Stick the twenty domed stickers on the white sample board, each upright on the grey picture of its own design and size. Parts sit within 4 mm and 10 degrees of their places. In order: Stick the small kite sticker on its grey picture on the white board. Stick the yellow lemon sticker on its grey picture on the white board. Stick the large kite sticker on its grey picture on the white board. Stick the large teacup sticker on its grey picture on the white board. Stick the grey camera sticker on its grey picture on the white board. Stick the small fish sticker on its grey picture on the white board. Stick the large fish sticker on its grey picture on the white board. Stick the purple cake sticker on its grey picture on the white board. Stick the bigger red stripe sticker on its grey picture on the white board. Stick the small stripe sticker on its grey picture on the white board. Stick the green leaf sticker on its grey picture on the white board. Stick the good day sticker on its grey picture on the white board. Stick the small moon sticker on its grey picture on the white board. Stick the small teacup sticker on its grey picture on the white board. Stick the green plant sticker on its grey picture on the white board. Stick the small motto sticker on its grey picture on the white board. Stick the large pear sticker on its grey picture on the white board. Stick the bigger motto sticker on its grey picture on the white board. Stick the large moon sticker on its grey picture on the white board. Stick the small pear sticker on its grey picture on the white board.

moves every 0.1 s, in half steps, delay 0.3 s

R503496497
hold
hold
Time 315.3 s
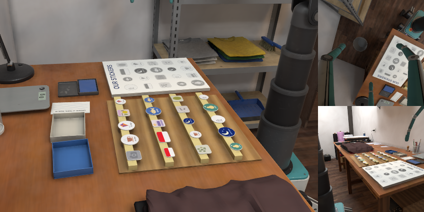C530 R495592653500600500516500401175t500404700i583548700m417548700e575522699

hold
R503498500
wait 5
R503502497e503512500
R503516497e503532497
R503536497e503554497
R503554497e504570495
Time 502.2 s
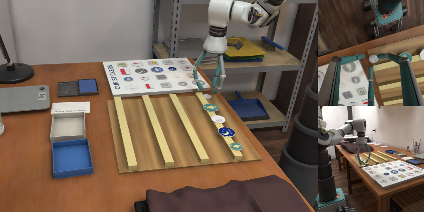C530 R556645550500600500446500416046t500471700i525515699m475515699e611591620

R501498498
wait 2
R499508502500496500500
R497516503500492500500
R497520503
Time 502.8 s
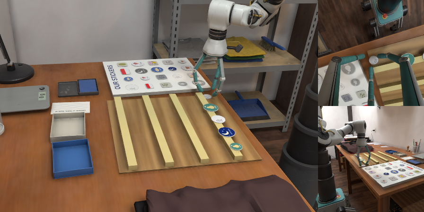C530 R556648551500600500446500416046t500471700i525515699m475515699e611590621

R502516501
hold
hold
hold
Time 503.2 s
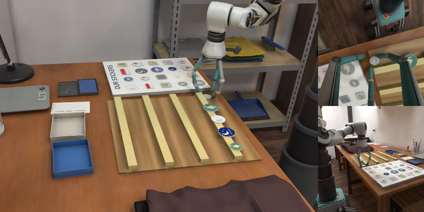C530 R555651551500600500449500414046t500471700i525515699m475515699e611590622

R501500498t500506500i496497500m505497500
Rt500510500i491494500m509495500
Rt500504499i495497499m505497499
Rt500508498i489494497m511494497
Rt500508498i490494497m512493497
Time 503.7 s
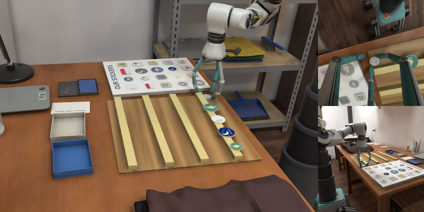C530 R555651551500600500449500414045t500472700i525515699m475514699e611590622

R503500500i491495498
Ri490495497
Ri490496497m511495497
hold
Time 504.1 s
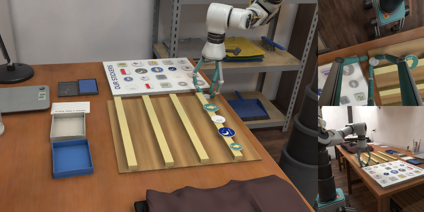C530 R555652551500600500449500414027t500484698i518510698m480510699e611590622

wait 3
R504494501
R504488501
R504476501
R501468498
R501472498
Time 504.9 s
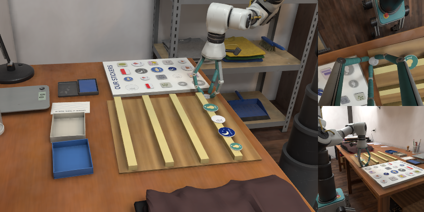C530 R555651551500600500449500414024t500487698i519508699m481509699e611590622

hold
R501492498
hold
hold
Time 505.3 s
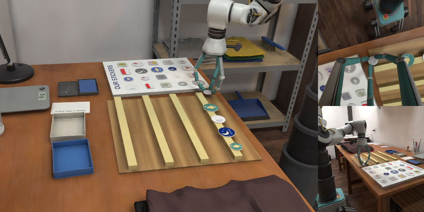C530 R555647551500600500449500414023t500487698i519507699m481507699e610589622

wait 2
R501496498
R501492498499498502500
R499484502499490502500
R496478507500480500500
R485470521500474500500
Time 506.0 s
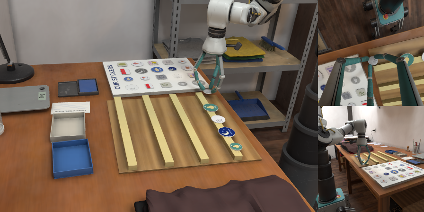C530 R555647551500600500449500414023t500487698i519507699m481507699e610589622

R472468536500472500500
R457472558500472500500
R443480574500472500500
R435488584502470501500e486428554
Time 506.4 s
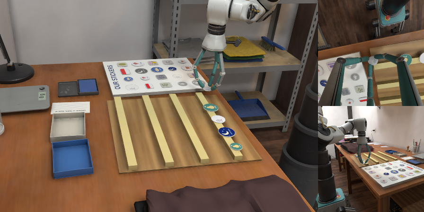C530 R554644553500600500457500410023t500487698i519507699m481507699e608586625

R432492587500470500500e488432548
R432498587502470501500
R434504585500472500500
R439516579502472501500
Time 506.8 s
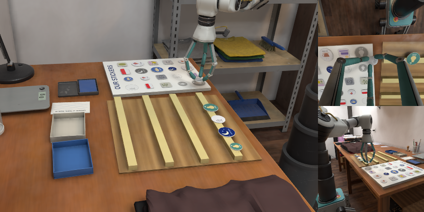C530 R545640564500600500472500404023t500487698i519507699m481507699e604576633

R444526570502472501500
R459534552502472501500
R474534533499472502500
R490528515499480502500
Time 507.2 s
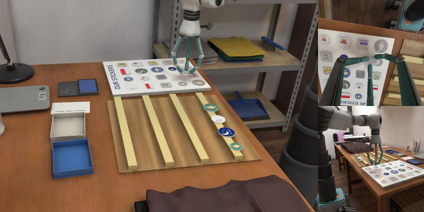C530 R534641579501600500489500401023t500487698i519507699m481507699e602566639

R498520506
R500512500
R501506498502500501500
hold
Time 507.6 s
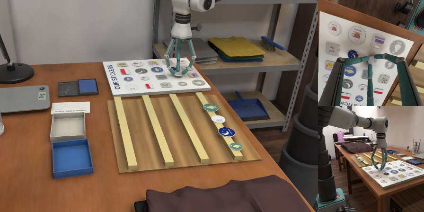C530 R528647586500600499505499400023t500487698i519507699m481507699e601563640

R501500498
hold
hold
hold
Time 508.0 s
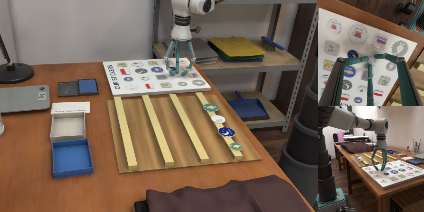C530 R527649586500600500507500400023t500487698i519507699m481507699e601564640

Rt500496501i493500499m506501499
Rt500489501i500504500m498505500
Rt500485502i505507501m494507501
Ri506507501m492507501
Ri507506501
Rt500497501i505504501m496503501
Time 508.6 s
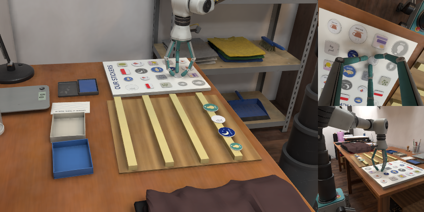C530 R527649586500600500507500400029t500479699i520509699m482509698e601564640

Rt500498500i504504501m499501500
hold
hold
Ri502502501
Rt500501500i502501501
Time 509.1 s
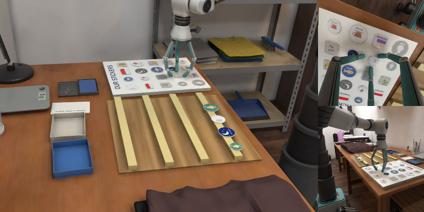C530 R527649586500600500506500400047t500471700i526515699m474515699e601564640

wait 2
R504492498
R505482494i501500500
R507466485
R513450469i499499499e496494502
R525446440i499499500e491508492
R538452412i499499500e485530477
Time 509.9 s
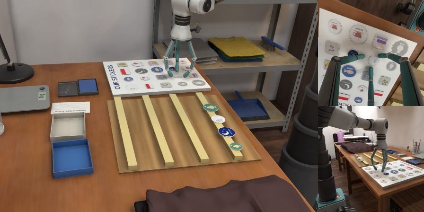C530 R527648586500600500506500400048t500471700i527516700m474515699e601564640

R546468390i499499500e480552462
R551482378
R550492375
R552496373
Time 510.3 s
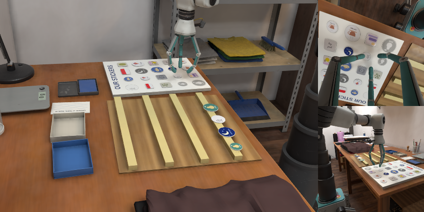C530 R531640578500600500506500400046t500471700i526515700m474515699e599565639

R552498373e462556437
R552498373e449540439
R550498375e441530440
R552498376e435522437
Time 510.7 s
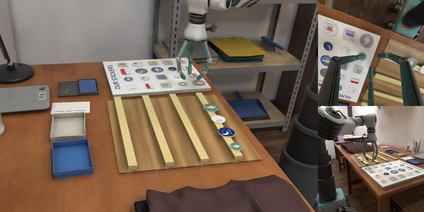C530 R539638557500600500506500400046t500471700i526515699m474515699e594577629

R552498376e428514434
R549498382e423504436
R535498417e444498455
R519498456
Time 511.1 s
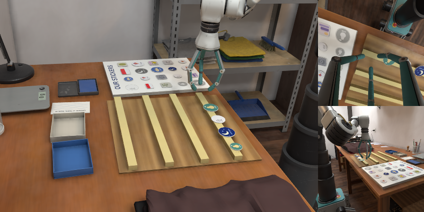C530 R546638539499600500506501400046t500471700i526515699m474515699e585584617

hold
R504498498
hold
hold
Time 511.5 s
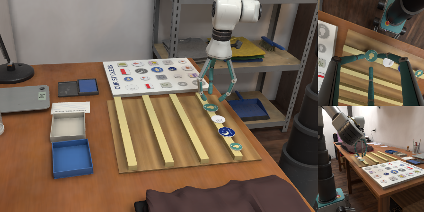C530 R554638521499600501506501400046t500471700i526515699m474515699e574586607

hold
Rt500499500
Rt500490503i508505503m492505503
Rt500468505i527516505m473516505
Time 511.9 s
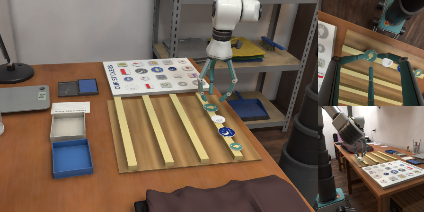C530 R554638521500600500506500400046t500471700i526515699m474515699e574585607

Rt500448502i545526502m455526502
Rt500448497i547527497m453527497
Rt500466495i531518495m469518495
hold
hold
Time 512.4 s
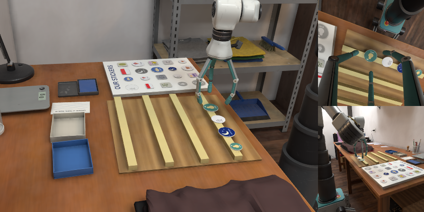C530 R554638521500600500506500400110t500438705i552530705m448530705e574585607

hold
Rt500503500i498499500m502499500
Rt500508500i493496500m507496500
Rt500512500i490494500m510494500
Rt500511500i491495500m509494500
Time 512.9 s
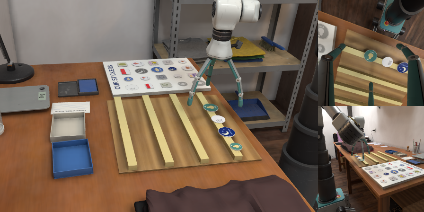C530 R554638521500600500506500400175t500404700i583548700m417548700e574585607

Rt500511500i491495500m509495500
Rt500511500i491495500m509495500
Rt500511500i491495500m509495500
Rt500511500i491495500m509495500
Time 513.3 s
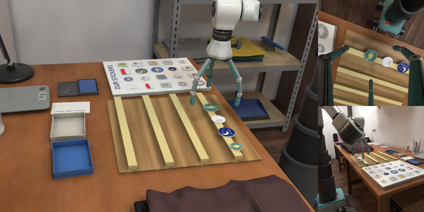C530 R554638521500600500506500400152t500418700i572542700m428541700e574585607

Rt500511500i491495500m509495500
Rt500511500i491495500m509495500
Rt500511500i491495500m509494500
Rt500511500i491494500m510494500
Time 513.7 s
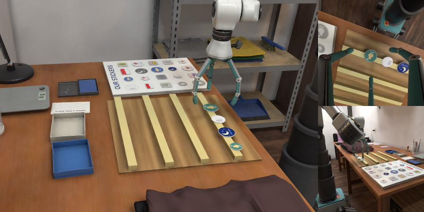C530 R554638521500600500506500400125t500432700i560535700m440535700e574585607

Rt500511500i491494500m510494500
Rt500511500i491494500m510494500
Rt500512492i490494500m510494499
Rt500512481i490494491m510494488
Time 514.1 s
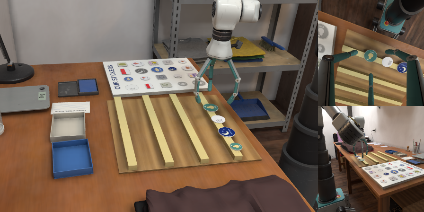C530 R554638521500600500506500400097t500447700i549528700m452528700e574585607

Rt500512471i489494481m511494478
Rt500504486i490494471m510495471
Rt500504487i497499487m503499487
Ri498499487m501499490
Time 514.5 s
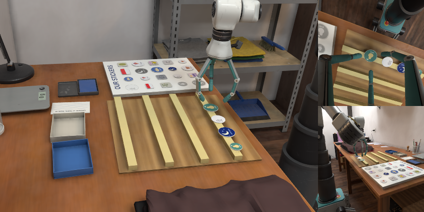C530 R554638521500600500506500400064t500464686i535520695m467519693e574585607

Rt500504496i499499502m501499501
Rt500500499i499499495m501499495
Ri499500496
hold
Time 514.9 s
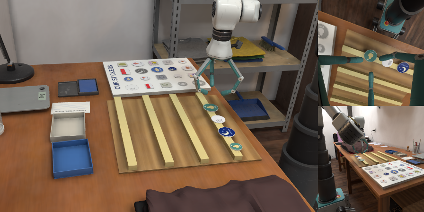C530 R554638521500600500506500400049t500470668i527516672m473515670e574585607

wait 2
R501504498500484500500
R501510498500470500500
R501516498500458500500
R503522500500454500500
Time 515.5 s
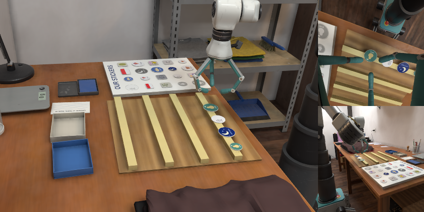C530 R554638521500600500506500400048t500470668i526515667m474515667e574585607

R503524500500452500500
R503528500500454500500
R501534498500468500500
R501542498
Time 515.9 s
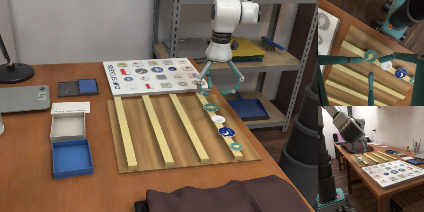C530 R554641520500600500527500404048t500470668i526515667m474515667e573584608

R501540498
R504534498
R503522497
hold
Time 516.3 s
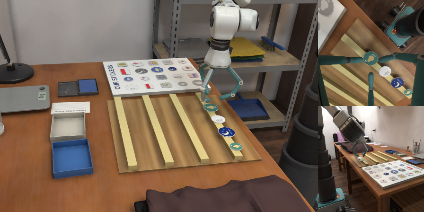C530 R554647521500600500546500411048t500470668i526515667m474515667e573583609

R501504498
hold
hold
hold
